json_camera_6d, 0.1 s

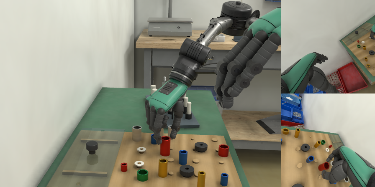R 62 106 806, -1 95 32, -78 20 -60, 18, tips 15 23 124, 15 69 126, 6 43 74, -10 41 66, -22 39 59. L 167 1 427, 0 95 30, 100 1 -2, 96, tips 15 12 123, 21 -106 124, 4 -106 125, -13 -107 122, -28 -104 102. Base. Camera 1227, 1 -95 -31
{"right": {"position": [0.062, 0.106, 0.806], "rotation": [0.631, 0.257, -0.732, -0.776, 0.199, -0.599], "gripper": 0.018, "thumb": [0.015, 0.023, 0.124], "index": [0.015, 0.069, 0.126], "middle": [0.006, 0.043, 0.074], "ring": [-0.010, 0.041, 0.066], "little": [-0.022, 0.039, 0.059]}, "left": {"position": [0.167, 0.001, 0.427], "rotation": [0.019, -0.304, 0.953, 1.000, 0.008, -0.018], "gripper": 0.096, "thumb": [0.015, 0.012, 0.123], "index": [0.021, -0.106, 0.124], "middle": [0.004, -0.106, 0.125], "ring": [-0.013, -0.107, 0.122], "little": [-0.028, -0.104, 0.102]}, "base": [0.000, 0.000, 0.000]}

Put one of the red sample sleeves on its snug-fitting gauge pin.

{"right": {"position": [0.063, 0.110, 0.807], "rotation": [0.631, 0.257, -0.732, -0.776, 0.198, -0.599], "gripper": 0.012, "thumb": [0.015, 0.027, 0.124], "index": [0.015, 0.063, 0.126], "middle": [0.006, 0.044, 0.074], "ring": [-0.010, 0.040, 0.065], "little": [-0.022, 0.040, 0.059]}, "left": {"position": [0.167, 0.001, 0.427], "rotation": [0.019, -0.304, 0.953, 1.000, 0.009, -0.018], "gripper": 0.096, "thumb": [0.015, 0.012, 0.123], "index": [0.021, -0.106, 0.124], "middle": [0.004, -0.106, 0.125], "ring": [-0.013, -0.107, 0.122], "little": [-0.028, -0.104, 0.102]}, "base": [0.000, 0.000, 0.000]}
